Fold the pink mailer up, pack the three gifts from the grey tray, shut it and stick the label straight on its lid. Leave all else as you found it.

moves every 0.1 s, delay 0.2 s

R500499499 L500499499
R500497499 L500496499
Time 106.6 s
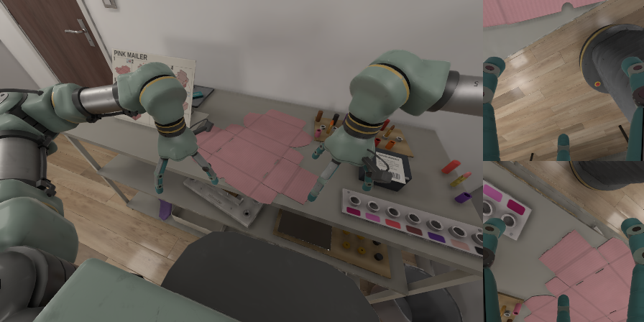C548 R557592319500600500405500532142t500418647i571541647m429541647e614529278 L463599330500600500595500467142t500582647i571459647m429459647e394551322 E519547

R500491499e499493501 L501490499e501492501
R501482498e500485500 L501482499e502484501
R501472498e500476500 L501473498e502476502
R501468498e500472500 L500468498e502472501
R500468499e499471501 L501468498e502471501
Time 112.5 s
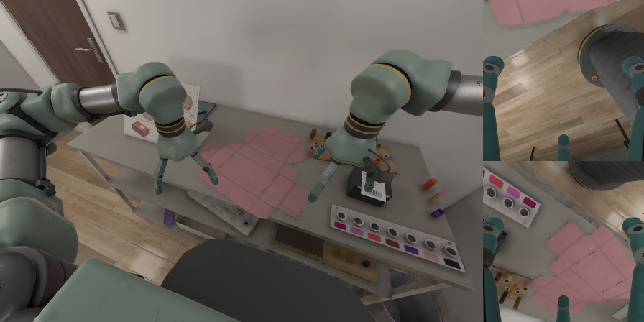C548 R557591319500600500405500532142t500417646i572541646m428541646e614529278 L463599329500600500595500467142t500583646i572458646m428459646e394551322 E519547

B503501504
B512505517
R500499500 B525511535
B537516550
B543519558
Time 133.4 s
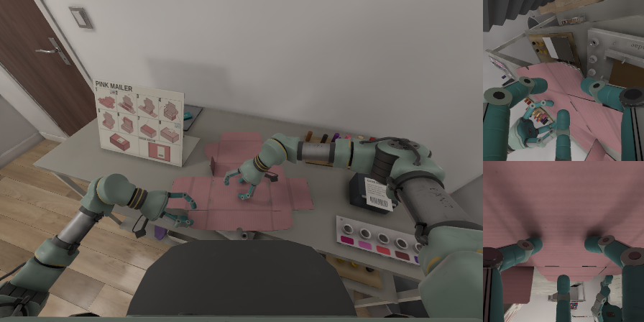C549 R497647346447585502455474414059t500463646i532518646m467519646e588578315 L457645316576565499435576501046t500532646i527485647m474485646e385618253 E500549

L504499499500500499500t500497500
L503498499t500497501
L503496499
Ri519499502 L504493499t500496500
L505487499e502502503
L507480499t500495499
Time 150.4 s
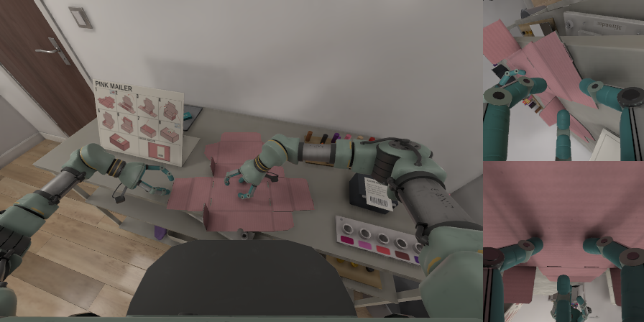C549 R497648346447585503455476414057t500464646i530518646m467519646e588578315 L432644343577564499436577500046t500531647i527484647m473484647e377597274 E500549

Rt500491502i525496501 L511500500
Ri525497501
Rt500491502i526497501
Rt500491502i526498502
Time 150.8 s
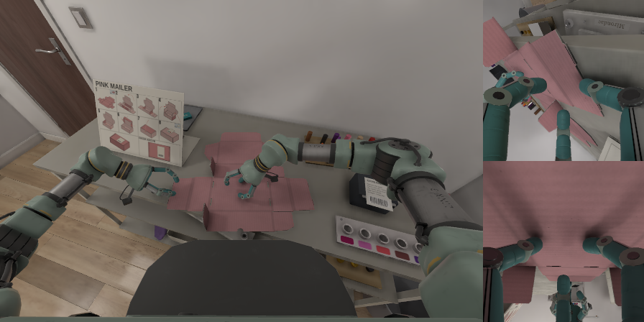C549 R497648346447585503456476414058t500463646i531517646m467519646e588578315 L436645343576564500436576501046t500530646i527484647m473484647e379599274 E500549

Ri526499502
Rt500491502 L504500498t500501501
Ri526500502 L506499496
L506498496
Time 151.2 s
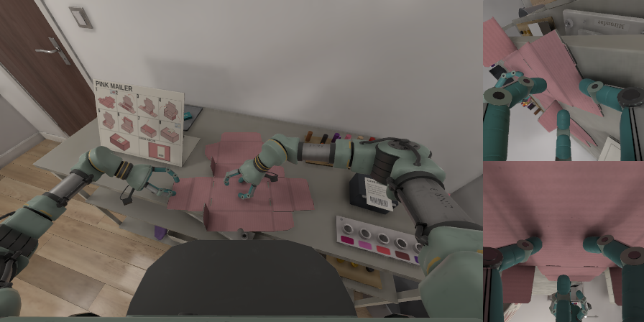C549 R497647346447585503456475414058t500462646i532517645m467519646e588578315 L436646343576565500435576501046t500530646i527484647m473484647e379599274 E500549

Ri527501502 L506495497
Ri527501503 L507489497
Ri527502503 L508482498
Ri528502503 L513472499499500499500e499497502
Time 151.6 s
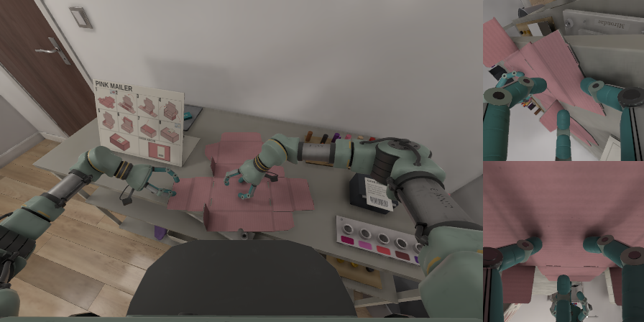C549 R497647346447585503456475414058t500463646i532517645m467519646e588578315 L437645342576565501435576501048t500533647i527484647m473484647e378599273 E500549

Ri528503503 L520465500t500494499
L531464499t500492498
Ri529504502 L536470499t500491498
L518486499t500491498
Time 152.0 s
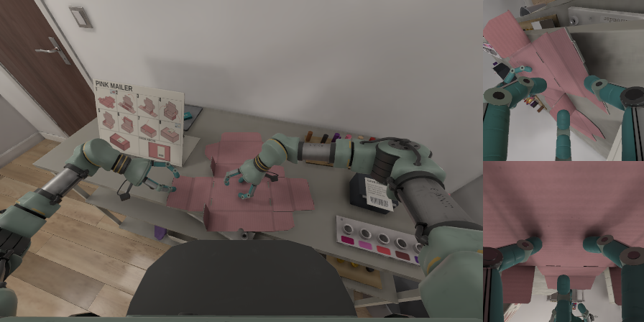C549 R497647346447585502456475414058t500462646i532517646m467519646e589578315 L440635342575566501434575500050t500537648i527484647m473484647e378597274 E500549

Rt500492502i529505502 L489502499
R502519494499500500500 L475507499
Ri530505502 L480504500t500503501
hold
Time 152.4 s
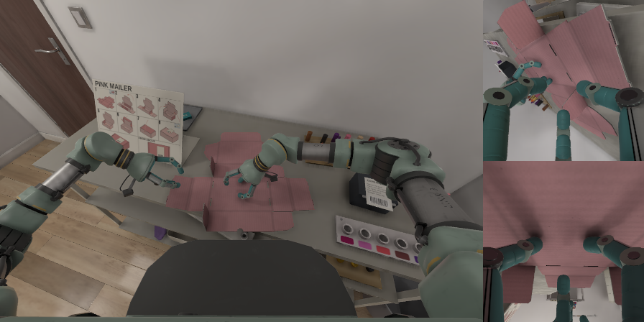C549 R496647346447585502457475414058t500463646i531517646m467519646e587578315 L442631341576565500435576501044t500527645i527484647m473484647e377596275 E500549

R502518494i530506502 Lt500503501
hold
hold
Lt500501500
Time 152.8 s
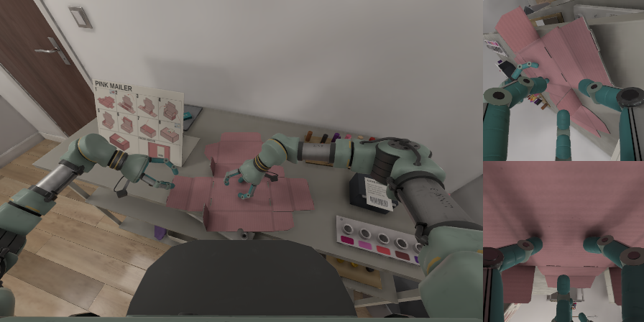C549 R496647346447585502457475413058t500463646i531517646m467519646e588578314 L439632342577564500436577501046t500529646i527484647m473484647e376595274 E500549

hold
Ri531507502 L501500501
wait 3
Ri531508502 L488512500500500502500
L479525500500500504500
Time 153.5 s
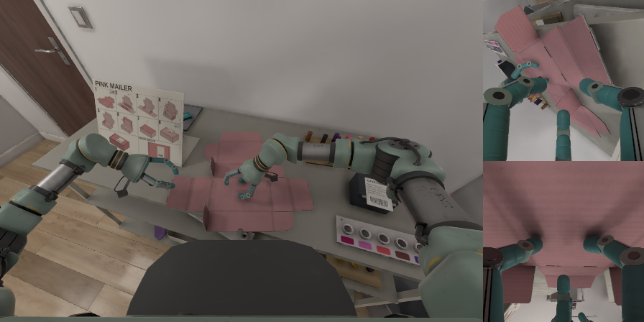C549 R496647346447585502456475413058t500463646i531517646m467519646e588578314 L439632342577564500436577501046t500530647i527484647m473484647e376595274 E500549

L480536499500500506500
L494536499500500507500
Ri532509502 L517525500500500506500
L535512500
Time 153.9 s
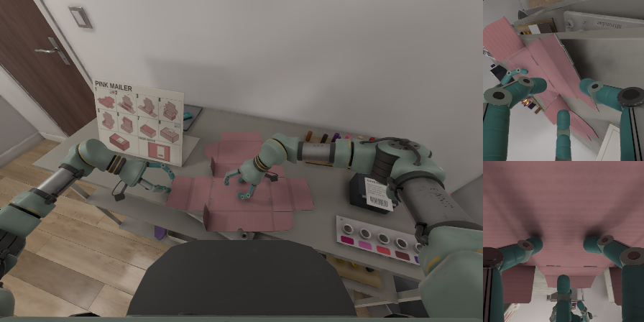C549 R496647346447585502456475413058t500463646i531517646m467519646e588578315 L434640342574568500432574501046t500531647i527484647m473484647e376595273 E500549

Ri532509501 L550502500
Rt500491501 L552498500
Ri532510501 L540491500
L523483500
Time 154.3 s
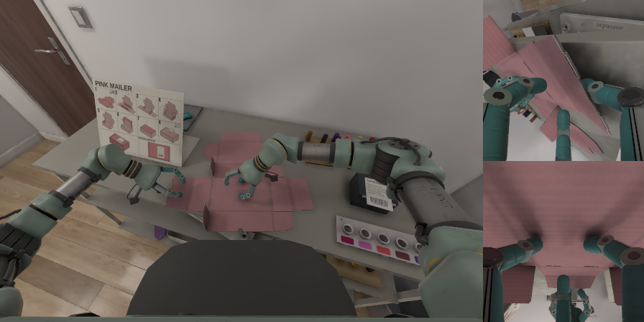C549 R496647346447585502457475413058t500463646i531518646m467519646e588578314 L445645342571571500429571500046t500531647i527484647m473484647e380599275 E500549

L514473500500500503500
Rt500491502 L516467500500500506500
L524464500500500510500t500497500
L530466500500500512500
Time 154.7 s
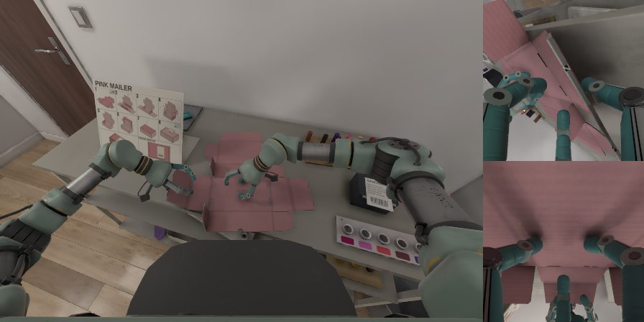C550 R497647346447585502457475413058t500463646i531518646m467519646e588578314 L453640341569572500428569500048t500533647i527484647m473484647e382600278 E500549

L536470500500500515500
L540476500500500516500t500497499
Ri532511501 L542482500500500517500t500497499
L537488500500500516500t500497499
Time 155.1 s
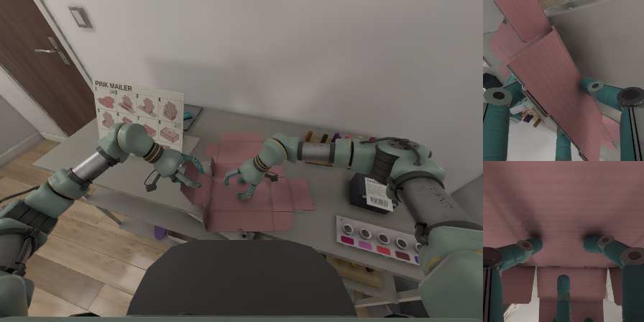C549 R496647346447585502457475413058t500463646i531518646m467519646e588578314 L463629341558582500418558500047t500532647i527484647m473484647e385595286 E500549

L509494500500500508500t500497499
Ri533511501 L476498500500500499500t500501499i502499500m497499500
L447499500500500494500t500502499e466500468
L437495499500500493500t500503500i502499500m497498500
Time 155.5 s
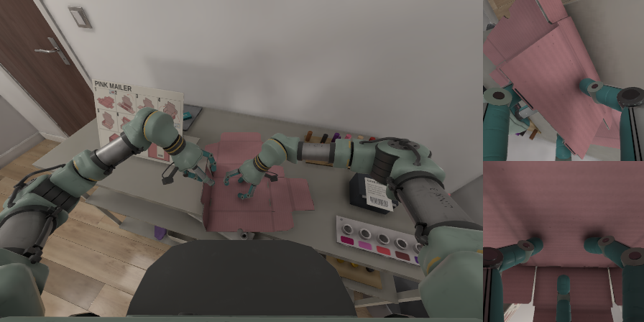C550 R496647346447585502457475413058t500464646i531518645m467519646e587578314 L471625341544590500410544501046t500530647i527484647m473484647e393590298 E500549

Rt500490502i533510501 L446486496500500494500t500506500i504498500m496497500
L461478492500500494500m497498500
Rt500490502 L477476483500497492500t500507500i506497499m494497499
L485479473500494489500t500503500i503498499m497498499
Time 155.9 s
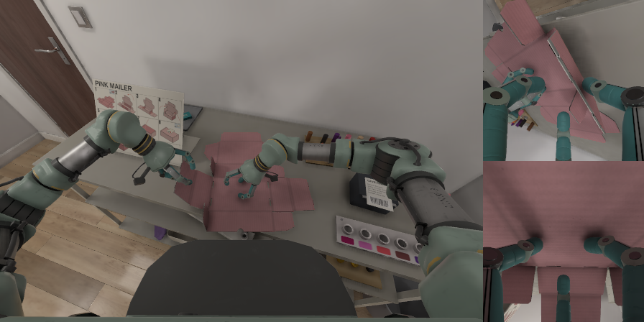C550 R497647346447585502457475413058t500463646i531518645m467519646e588578314 L453623341552586500414552500055t500535646i530482647m469482647e382588288 E500549

L491486464500492486500t500507501i507496500m494496500
L496491459501491485500t500504500i504498500m496498500
Rt500489502 L502499458502491485500t500508500i507496500m493496500
Rt500489503 L507504458502492485500t500503500i503498500m497498500
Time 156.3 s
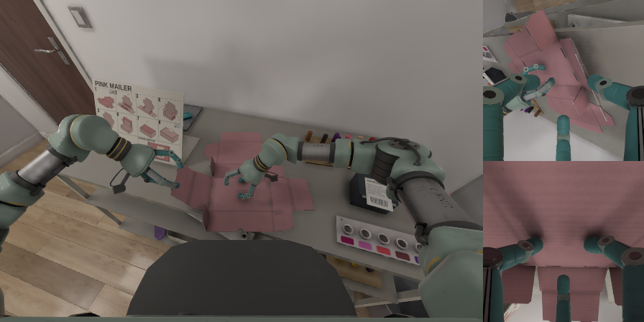C550 R496647346447585502457475413058t500463646i531518645m467519646e588578314 L447616332562578505422562495068t500542647i536479647m464479646e373587276 E500549

L510508459502492485500t500508500i507496500m493496500
L512510460502492485500t500503500i503498500m497498500
L514513462502492485500t500509500i508495500m492496500
L516517465503492484500t500503500i503498500m497498500
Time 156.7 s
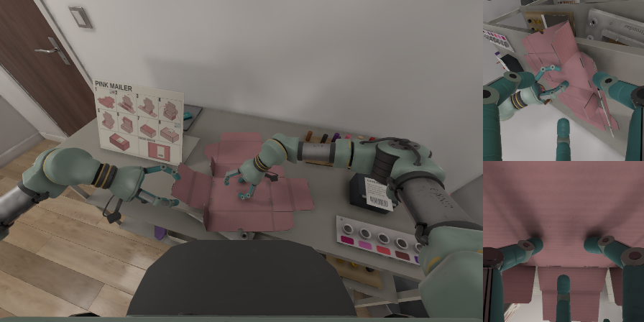C549 R496647346447585503456475413058t500464646i532518646m467519646e588578315 L450617318574566513435575490082t500549647i542476647m458476647e366589257 E500549

L518523473503493484500t500509500i508495500m492496500
L520528480504494484500t500503500i503498500m497498500
Rt500488502 L521532489504495485500t500509500i508496500m492495500
L521534493505496486500t500503500i503498500m497498500
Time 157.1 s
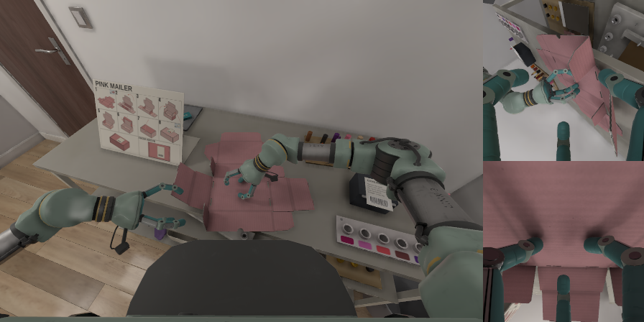C549 R497647346447585503456476413058t500464647i532518646m467519646e588578315 L455623307583550523451586487096t500557647i548472647m452472647e364592239 E500549

L521535496504496487500t500507500i507496500m493496500
Ri533511501 L520535496504496487500m496498500
L517530497503497489500
Rt500488501 L513524497503498491500
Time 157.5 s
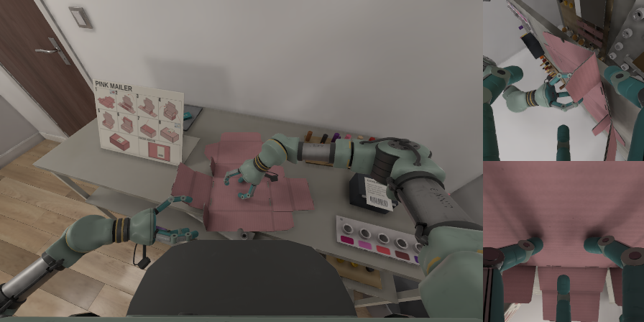C549 R496647346447585503456476413058t500464647i532518646m467519646e588578315 L462634305589534529467594490110t500563647i554468647m446468647e372606229 E500549

L508514498
L504506499501499498500
Rt500488502
hold
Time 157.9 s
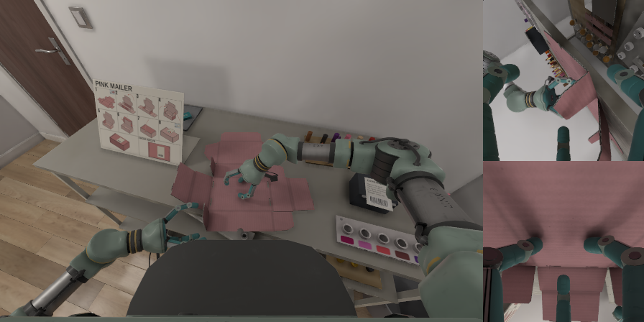C549 R496647346447585502457475413058t500463646i531518645m467519646e588578315 L466642304591524533477597492115t500565647i557467647m444468647e382616223 E500549

hold
L512499505
L524499510e512513515
L534498514e517518521
L534497514e517517521
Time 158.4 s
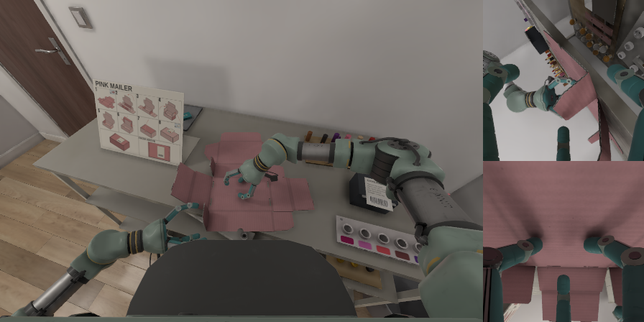C549 R496647346447585502457475413058t500463646i531518645m467519646e588578315 L467642304591524533477597492115t500565647i557467647m444468647e382617223 E500549

Ri533512501 L525492510499500501500e509509518
L514486504499500502500
L507480502498500505500
L507475503497500508500
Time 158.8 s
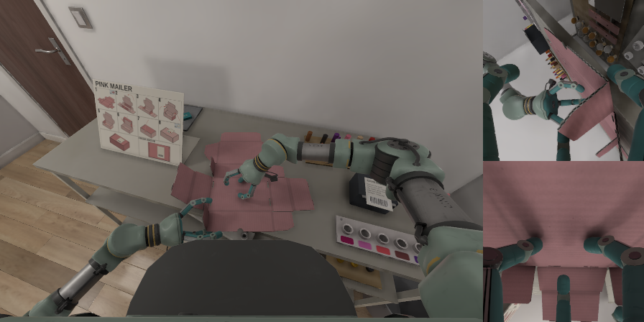C549 R496648346447585502457475413058t500463646i531518645m467519646e588578315 L478641309591524533477597492115t500565647i557467647m444468647e388622230 E500549

L509472508496500510500
Ri532512501 L510470513496500510500
L510471518496500510500t500494501
L510474523496500511500t500492501
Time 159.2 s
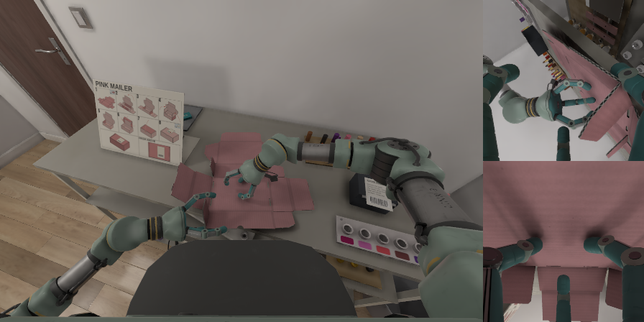C549 R496648346447585502457475413058t500463646i532518645m467519646e588578315 L480634310589532532469595489118t500570646i557467647m444468647e385620236 E500549

L510478526496500511500t500491502
L510483528496499510500t500490502
Rt500488503 L508489525497500508500t500489502
L507493520499500505500t500488502
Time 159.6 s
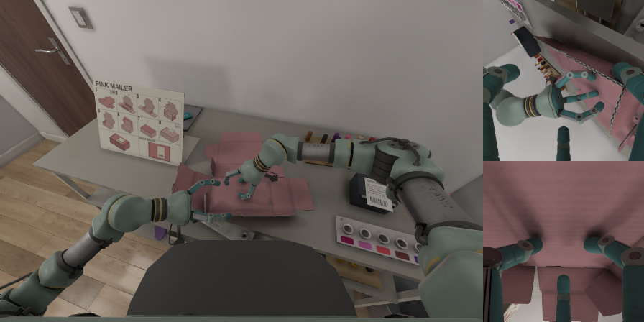C549 R497648346447585502457475413058t500463646i532518645m467519646e588578315 L483627317584545530458589485118t500571646i557467647m444468647e386619251 E500549

L502498503501500500500t500488501
Ri532512501 L498502487503500495500t500488501
L494509474504501491500
L492514469505501489500e488504448
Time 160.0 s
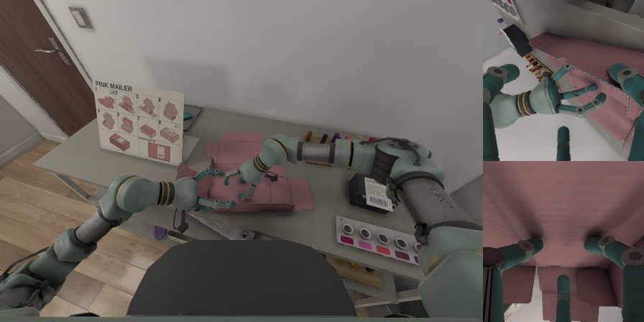C549 R496648346447585503456475413058t500464646i532518645m467519646e588578314 L485624323580552529451586482116t500567647i557467647m444468647e389618262 E500549

Rt500487502 L492516467504500489500e488501447
L493514468503500491500t500498500
L495508478502500494500t500500499
L498504488t500505500
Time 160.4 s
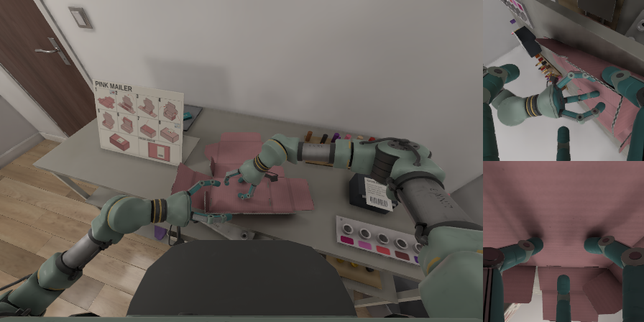C549 R496648346447585503456476413058t500464646i531518645m467519646e588578315 L482628313586541531461591486110t500559647i557467647m444468647e385619246 E500549

Rt500487502 Lt500507500
Lt500506500
hold
L502498500499500502500t500504500i502499500m497498500
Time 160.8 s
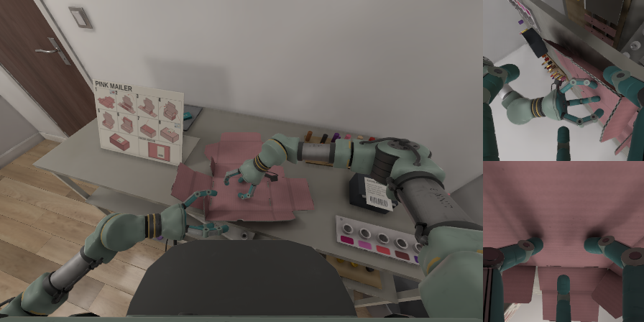C549 R496647346447585503457476413058t500464646i531518645m467519646e588578315 L481630308588536532466593488113t500562647i557467647m444468647e383618238 E500549

R502515493t500486502 L508489498497503509500t500503500
R502512492 L515480496494505517500
R503508491498499500500 L519474497493506523500
R503505492 L520476500492506526500
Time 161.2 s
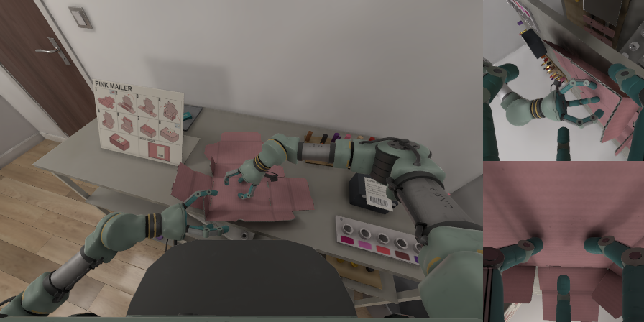C549 R496647346447585503457476413058t500463646i531518645m467519646e588578315 L482629307587539530464592487118t500567647i558466647m442466647e383618239 E500549

R504499493i530511501 L519481503493507526500
R507493494t500492501 L517487504494508527500
R523490495t500497500i524507500 L516492505495508527500
R541490496t500506499i516502499 L516494507495509527500
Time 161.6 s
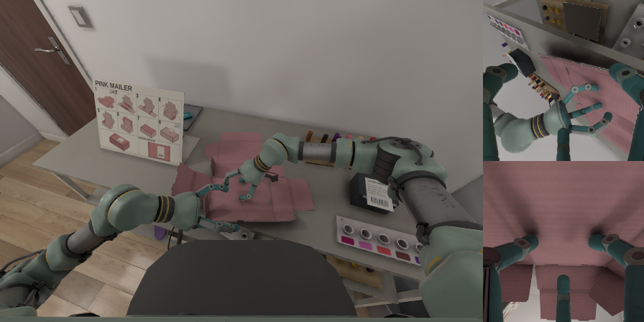C550 R497646344447585501457475413068t500455648i538522647m467519646e589577314 L488622306575564520439577484120t500568647i559466647m441466647e388615265 E500549

R556493498t500509499i504498500 L516495508495509527500
R560497498t500509499i487494501 L515496509495509527500
R549505498i477492499 L514497509498507527500
R534512498i478493499 L512499510502505527500
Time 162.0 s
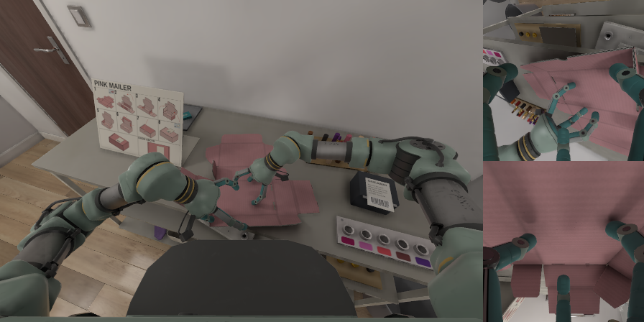C550 R507644343447585501457474414082t500457647i559528648m467519646e598575309 L492621308553585509416553487120t500568647i559466647m441466647e401604293 E500549

R517515499i485495498 L510500510505504527500
R507515500 L509502510507504527500
R501514500 L507504509507505526500
R500516498 L507508508507504525500e549458524
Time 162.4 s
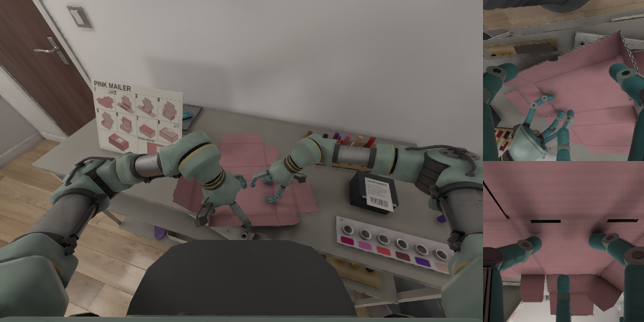C550 R521647343447585500457474413062t500462647i535521647m467519646e607575303 L496621312523597507403524494120t500568647i559466647m441466647e416588312 E500549

R500516497t500496501i501495501 L505522508505503518500e534475514
Ri502495501 L503536507503501511500
Rt500493502i503495502 L500544505
Rt500491503 L500543503
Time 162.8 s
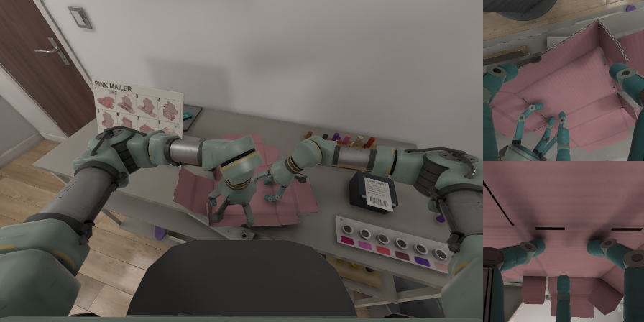C550 R521648345447584502458475413057t500467645i530523645m467519646e607577304 L498624315495599514400495499120t500568647i559466647m441466647e433574322 E500549

Rt500490503i506495502 L500539502
Rt500489504 L500536502
R499514495t500488504i508495503 L499524504
Rt500487504i509495503 L499511508
